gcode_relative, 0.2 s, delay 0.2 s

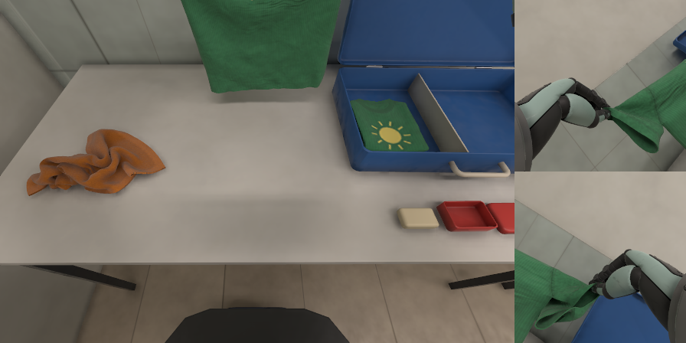R 746 -217 413, 59 36 -72, 76 4 65, 0, tips 11 36 104, 18 38 104, 3 39 105. L 743 219 412, 60 -36 -72, -70 21 -68, 0, tips 15 -38 103, 19 -48 106, 4 -41 104. Base. Head 0 44. Camera 186 0 497, 55 0 -84, 0 -100 0

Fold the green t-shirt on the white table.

T1 G91 G1 X2.0 Y-0.7 Z-0.2 A-0.1 B-0.2 C0.2 S0.3
T2 G91 G1 X2.9 Y1.4 Z0.3
